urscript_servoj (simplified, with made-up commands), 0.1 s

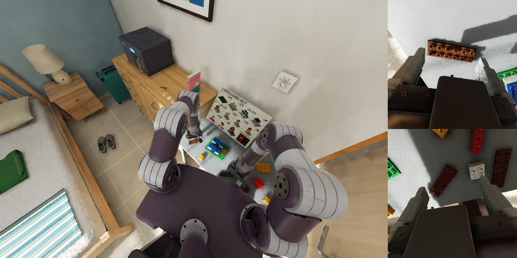R joints -15 30 65 89 -2 -4 43, 300 -122 85, -1 0 -100, -45 -89 0, 94. L joints 6 57 40 74 -1 9 37, 425 230 41, 1 0 -100, 68 -74 0, 94. Torso joints 810. Base. Camera 5 30 932, 48 23 -85, 43 -90 0
right: servoj([-0.2683, 0.5307, 1.1305, 1.5558, -0.0269, -0.0683, 0.7583])
right: rq_move(0)
left: servoj([0.1097, 0.9900, 0.6978, 1.2948, -0.0211, 0.1500, 0.6544])
left: rq_move(0)
set_torso([0.810])
set_base([0.000, 0.000, 0.0000])

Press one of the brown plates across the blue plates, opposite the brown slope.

left: servoj([0.1140, 1.0208, 0.6956, 1.2724, -0.0269, 0.1439, 0.6574])
set_base([0.000, 0.000, 0.0001])
